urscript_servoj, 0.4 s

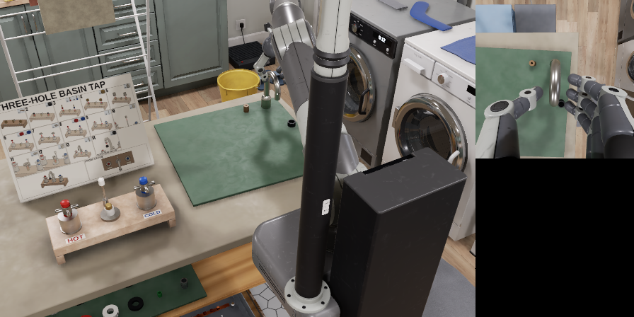R joints 10 57 -25 51 6 76 42, 803 -267 174, 23 -2 -97, -9 -100 0, 44, tips 0 -34 176, 30 32 178, 0 32 178, -30 32 178. Torso joints 813. Base. Camera -586 558 1054, 71 -35 -61, -45 -89 -2
servoj([0.1826, 0.9901, -0.4353, 0.8815, 0.1066, 1.3292, 0.7244])
rq_move(182)
set_thumb([0.000, -0.034, 0.176])
set_index([0.030, 0.032, 0.178])
set_middle([0.000, 0.032, 0.178])
set_ring([-0.030, 0.032, 0.178])
set_torso([0.813])
set_base([0.000, 0.000, 0.0000])

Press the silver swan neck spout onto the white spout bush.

servoj([0.1819, 0.9907, -0.4355, 0.8819, 0.1067, 1.3273, 0.7256])
rq_move(218)
set_thumb([0.000, -0.023, 0.176])
set_index([0.030, 0.020, 0.178])
set_middle([0.000, 0.021, 0.178])
set_ring([-0.030, 0.020, 0.178])
set_base([0.000, 0.000, -0.0002])
